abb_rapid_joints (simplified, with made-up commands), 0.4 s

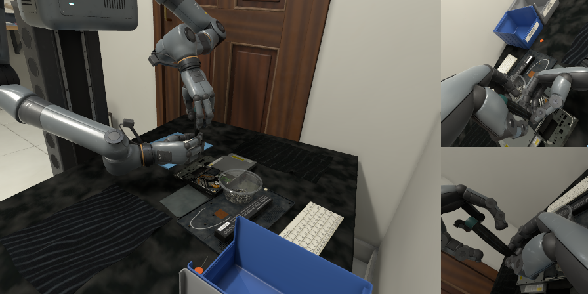R joints -7 11 -27 86 122 -37 -27, 419 80 639, -8 100 6, 100 8 0, 7, tips 16 36 123, 25 60 125, 6 59 125, -13 51 120. L joints 25 53 -68 132 9 -75 61, 421 81 695, -2 12 -99, -94 34 6, 44, tips 16 -16 123, 26 -77 124, 6 -77 124, -13 -40 66. Torso joints 526. Base. Camera 883 -468 960, -50 74 -44, 81 59 7
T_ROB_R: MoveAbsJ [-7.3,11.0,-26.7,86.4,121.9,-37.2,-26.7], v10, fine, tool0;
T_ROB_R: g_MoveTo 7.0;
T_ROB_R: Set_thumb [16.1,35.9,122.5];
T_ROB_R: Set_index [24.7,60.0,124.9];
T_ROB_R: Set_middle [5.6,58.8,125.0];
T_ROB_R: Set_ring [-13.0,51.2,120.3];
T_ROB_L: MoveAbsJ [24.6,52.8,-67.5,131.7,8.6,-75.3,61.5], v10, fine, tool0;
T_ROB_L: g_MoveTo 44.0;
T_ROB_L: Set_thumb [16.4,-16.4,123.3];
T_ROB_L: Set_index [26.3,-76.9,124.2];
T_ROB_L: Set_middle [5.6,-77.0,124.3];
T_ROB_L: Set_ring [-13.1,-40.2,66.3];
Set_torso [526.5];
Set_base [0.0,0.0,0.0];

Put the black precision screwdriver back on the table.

T_ROB_R: MoveAbsJ [-6.9,10.9,-26.6,86.0,121.9,-37.8,-27.1], v10, fine, tool0;
T_ROB_R: g_MoveTo 0.0;
T_ROB_R: Set_thumb [23.1,72.0,103.5];
T_ROB_R: Set_index [22.7,34.4,113.0];
T_ROB_R: Set_middle [5.6,43.9,117.9];
T_ROB_R: Set_ring [-13.0,48.3,119.1];
T_ROB_L: MoveAbsJ [28.7,55.4,-61.9,138.3,17.8,-80.4,59.4], v150, fine, tool0;
T_ROB_L: Set_thumb [16.5,-16.5,123.3];
T_ROB_L: Set_index [26.2,-76.9,124.2];
T_ROB_L: Set_middle [5.6,-77.1,124.2];
T_ROB_L: Set_ring [-13.3,-40.4,65.7];
Set_base [0.1,0.0,0.0];
